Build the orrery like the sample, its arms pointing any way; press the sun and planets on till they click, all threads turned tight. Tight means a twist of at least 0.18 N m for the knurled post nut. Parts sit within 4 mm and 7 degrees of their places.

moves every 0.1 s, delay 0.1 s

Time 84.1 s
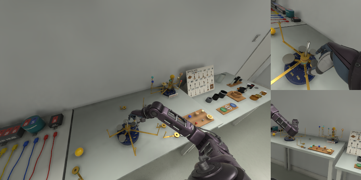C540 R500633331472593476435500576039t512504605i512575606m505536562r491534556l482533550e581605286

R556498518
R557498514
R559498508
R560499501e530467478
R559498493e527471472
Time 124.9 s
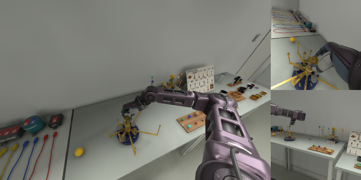C540 R487613325481593467413500549016t513519604i512557605m506538552r491535547l482536543e579571309

Rt501522494r500501500
R499500499
R498503500
R498506500
R498507500
R499507499
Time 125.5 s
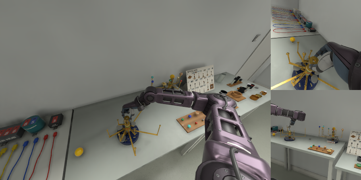C540 R486615326481593467413500549016t513519605i512557605m506538552r491536547l482536543e579572309

R499508499
R499511499
R499515499
R499519499
R499517499
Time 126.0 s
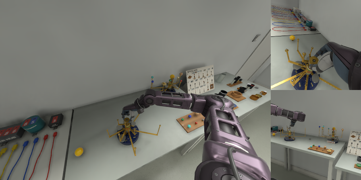C540 R486620326481593467413500549016t513519605i512556605m506538552r491536547l482536543e578575309

R499513499
hold
R500502499
hold
hold
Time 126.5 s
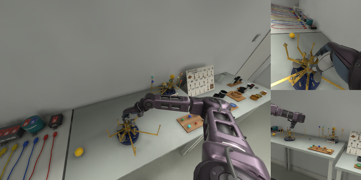C540 R486625326481593467413500549016t512519605i512557605m506538552r491536547l482536543e578576308

Rt500512497i502488497
Rt500499500i500499500
Rt500498500i500502500
Rt500496500i500504500
Rt500491500i500510500m500499502r500500501l500500501
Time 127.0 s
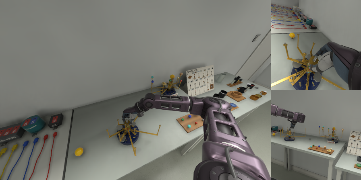C540 R486625326481593467413500549019t512516605i512559605m506538552r491536547l482536543e578576308

Rt500486500i500516500m500499505r500497503l500498504
Rt500490500i500512500r500498505l500499503
Rt500495500m500500505r500499503l501498504
Rm500500505r500500502l500500502
Rr500500502
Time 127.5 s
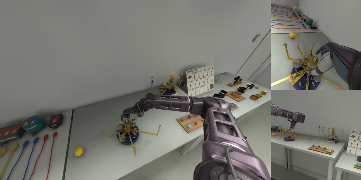C540 R486625326481593467413500549038t512504605i512573605m506537558r491534551l481534546e578576308

Rt501501500m500500503l500500501
R499499499r500500502
R499496500500501499500r500500502l501500501
R501490502501501499500
R506486511502503499500r500500502l500500501
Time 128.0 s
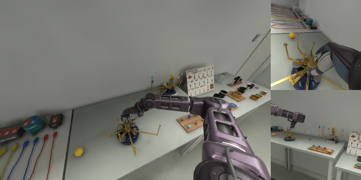C540 R486624326482593467413500550038t513505605i512574605m506537562r491534554l482534548e578575309

R514484525504506498500
R521484536506509496500
R525484543507511495500e507485498
R526485545507512495500
R526486546507512495500
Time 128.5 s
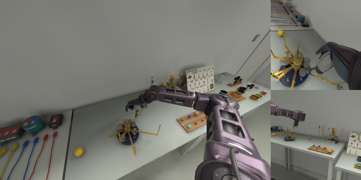C540 R495617341483596477420500560038t513505605i512574605m506537562r491534556l481534549e581569308

R526486546507512494500
R526486546507512493500
R526489546506512493500
R526493547506512493500
R526503547506512493500
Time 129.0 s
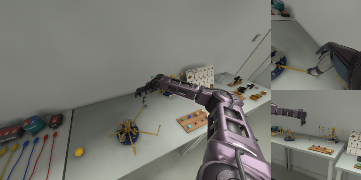C540 R509611365490599490434501575038t513505605i512574605m506537562r491534556l481534549e579567309

R524514544506511493500
R521527538505510494500
R517539530504507495500e486511507
R512549521503505496500
R507554513502504498500
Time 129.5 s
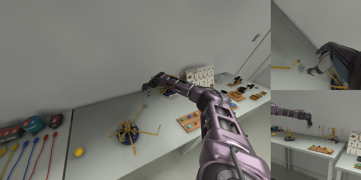C540 R520622385498600498447501585038t513505605i512574605m506537562r491534556l481534549e573571313

R502555506
R500552501501501499500
R500543499
R500531498
R499518498
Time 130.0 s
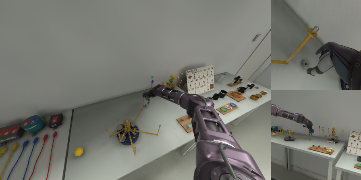C540 R521647387500600499450501586038t513505605i512574605m506537562r491534556l481534549e566582313

hold
hold
R500499499
hold
hold
R499505499t500504500i501495500l501499501
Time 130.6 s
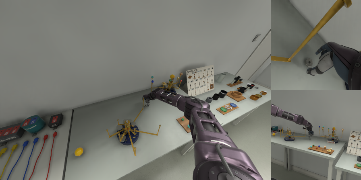C540 R521650387500600500450500586038t513505605i512574605m506537562r491534556l481534549e565583313

R499510499
R499515499i500495500
R499515499t500503500i500495500
R499512499t500503500i500495500
R499507499t500503500i500495500
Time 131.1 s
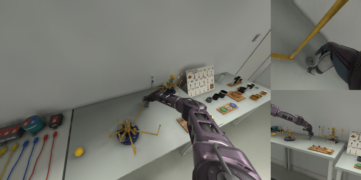C540 R521656387500600500450500586030t513509605i513567605m506537562r492534556l482533550e562586313

Rt500504500i500495500
Rt500504500i500495500
Rt500504500i500495500
Rt500504500i500495500
Rt500505500i500495500
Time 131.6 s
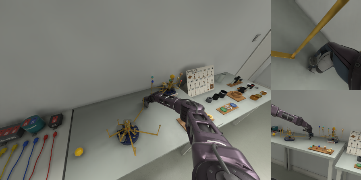C540 R521657387500600500450500586022t513514605i513560605m506537562r492534556l482533550e562587313

Rt500505500i500495500
Rt499505500i500497500
Rt500508498i501492498r500500499l500500499
Rt501516496i503484495m500500497r500500497l500500498
R500495499t502522493i504477491
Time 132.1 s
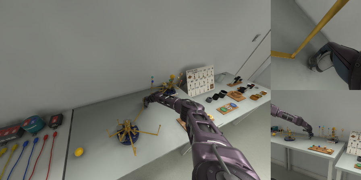C540 R521657387500600500450500586015t513518605i513556606m506537562r492534555l482533550e562587313

R500487498500499500500l501500498
R499476498500495500500t502516496i501484495m500500497r500500498l501501498
R499466498500489500500t502509498i498490497r500500498e512482501
R499457499500484500500t503509498m500500497r500500498l500500498
R499453498500481500500t503511498i500488497m500500497r500500498l500500498
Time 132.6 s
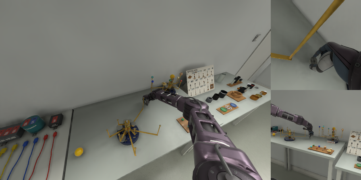C540 R521647387500600500442500581014t513519604i514555605m506537557r492534552l483534547e566580314

R497453497500480501500t502514497i502486496r500500498
R496454496500480501500t501517496i502484495m500500498r500500498l500500498
R494456495500480500500t501519495i503482494m500500498r500501498l500501498
R492458494500480500500t501521494i503480492m500501498
R490461492500480500500t501522493i503478491r500501499
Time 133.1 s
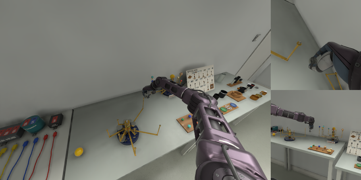C540 R520625386500600500418500558014t514520604i514555606m506537554r492534549l482534544e568573315

R487463490500480500500r500501499l500501499
R483465487500480500500
R479469485500480500500e490486507
R474474481500481500500
R468478477500481500500t501522493r499501499
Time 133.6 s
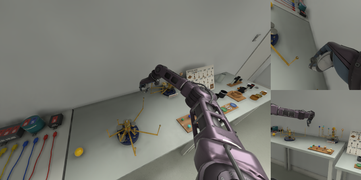C540 R513610382500600500405500530014t514520604i512554605m506538553r492535547l482535543e565568317

R465482473500480500500
R463485470500480500500t501515496i503485495e488492506
R465487467500480500500t500510498i502490497e491487505
R470488464499481500500t500511498i502489497e495486503
R474487460499480500500t500514497i502486496e497486502
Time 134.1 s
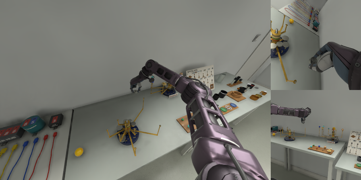C540 R496601367500600501400500494015t514519605i513555605m506538553r491536547l482535543e560562320

R480487457500480500500t501517496i502484495e502487500
R485487455500480500500t501519495i502482494e506486499
R490488451500480500500t502521494i503480493
R494489451499480500500t502523492i504478491
R496491452499481500500t502523493
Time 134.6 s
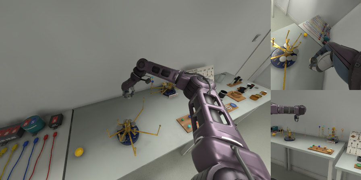C540 R487595346500600501408500461014t513519605i513554605m506538553r491536547l482535543e562557320

R497495455499480500500
R498501459500480500500
R498509467500480500500
R498520476499481500500t501519494i503482493
R498530486499481500500t501517495i502484494
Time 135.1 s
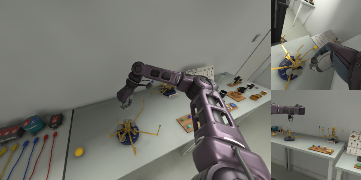C540 R486596327500600501426500432013t513520605i513554605m506538553r491536547l482535543e561560320

R499537493499482500500t500510498i501490497e489490505
R499535497500486500500
R500527500t501511498i502489497e493488503
R500518499t501514497i502487496
Rt501512497i502489497
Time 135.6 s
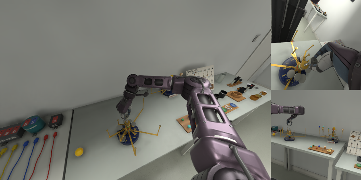C540 R486612325500600500443500418015t513519605i513554605m506538553r491536547l482535543e557558321

Rt501511497i502490497
hold
Ri501490497
R499500498
R500504498
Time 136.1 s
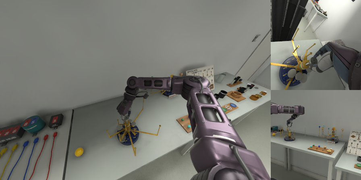C540 R486613325500600500443500418015t513519604i513555605m506538553r491536547l482535543e557558321

R500507498500499499500
R500508498
R499506499
R499505499
R500505499
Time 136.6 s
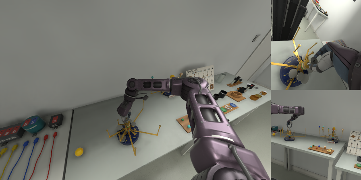C540 R486616324500600500444500417015t513519604i513555605m506538553r491536547l482535543e557560321

hold
hold
hold
R499503499
R499507499
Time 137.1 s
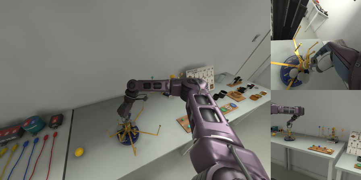C540 R486618324500600500443500418015t513519604i513555605m506538553r491536547l482535543e557561321

R499509499
R499508499
hold
hold
hold
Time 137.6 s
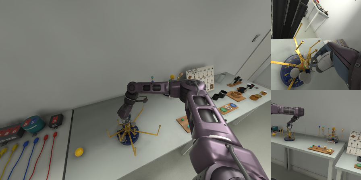C540 R486621324500600500443500417015t514519604i513555605m506538553r491536547l482535543e556563321

R499500500500508500500t499510498
R499500501500518500500
R500500502501535500500e526495491
R500501501501548500500t500512498i502488497
R500501501501552500500t500513497i502485495e530485488
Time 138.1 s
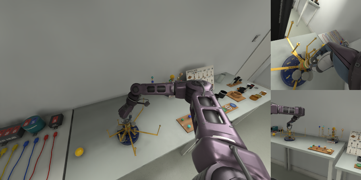C540 R486621325501600500415501447014t513520604i513556605m506538553r491536547l482535543e565561319

R500501501500549500500t500514497i502483495
R500501501500547500500t501516496i502480493
R500501501500545500500e512496494
R501501500500543501500
R501501500500546500500
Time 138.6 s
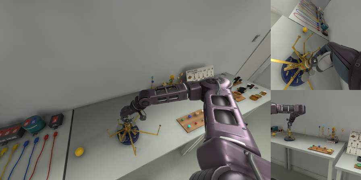C540 R486622325501600499402501521013t513521604i512556605m506538553r491536547l482535543e573557315

R501501501501552500500
R501500501501557500500
R501500500501559500500e468507516
R501500500501549500500e464496517
R501500500502527500500
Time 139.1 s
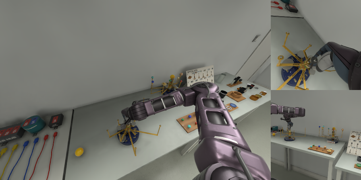C540 R486620325499600499454501589013t514521604i512556605m506538553r491536547l482535543e563561319

hold
R502500499
hold
R501500499500499499500t499512497i502485496
R501500499500494499500t500504499i501495499e504493499
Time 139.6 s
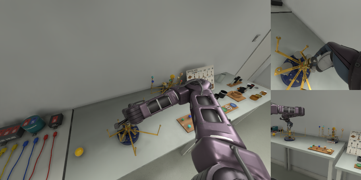C540 R486620325499600500461500592013t514521604i512556605m506538553r491536547l482535543e561561320

R501501499500485499500t500499500i500501500
R501501499500469499500t500497500i500503500
R501501498500454499500t499495500i500505500
R501500498499448500500t498495500i501506500m500499504r500499503l500499503
R499499499499447500500t498498500m500500505
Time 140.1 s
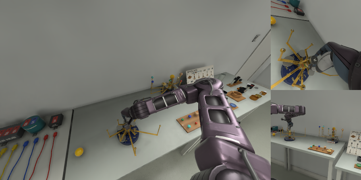C540 R487622325501600499418501558021t515516605i512562606m506538553r491536547l481535543e570557316

R498499500500453501500i500501500m500500505r500499506l501498505e500469498
R498498501500460501500m499500505l500499502
R499498501501466501500m499499504l501498503e494492502
R499499500500464501500m500499504r500500502l501499502e500520502
R500500499500458500500m500500502
